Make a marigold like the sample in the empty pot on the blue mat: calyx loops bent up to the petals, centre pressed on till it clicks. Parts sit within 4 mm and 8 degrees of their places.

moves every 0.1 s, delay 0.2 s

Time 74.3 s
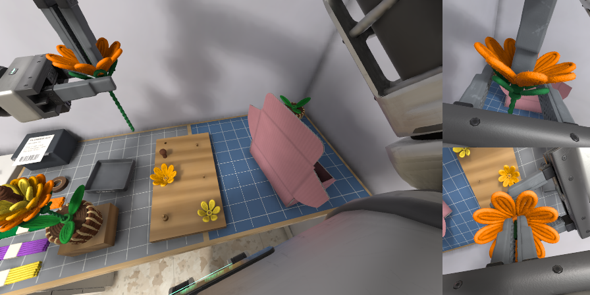C551 R447533314500600500401500487005e518491309 L451537317592502539539500408056e382564231 E478552

L500516499
L500510500
L500504500
hold
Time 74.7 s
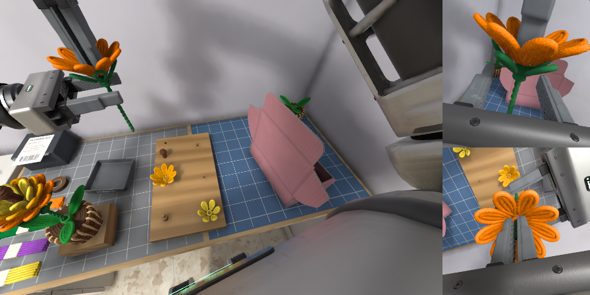C551 R447533314500600500401500487005e518491309 L452544316592502539539500408056e383567229 E478552

hold
L495500498
L488499495
L476499490
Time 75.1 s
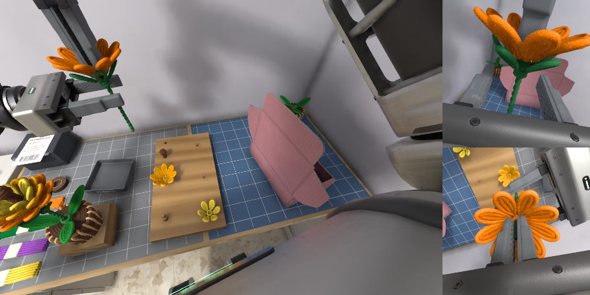C551 R447533314500600500401500487005e518491309 L451544316592502539539500408056e383567228 E478552

R501500501 L467499485
R506502504 L461500482
R514505510500499500500 L459500482
R527510519 L460499483
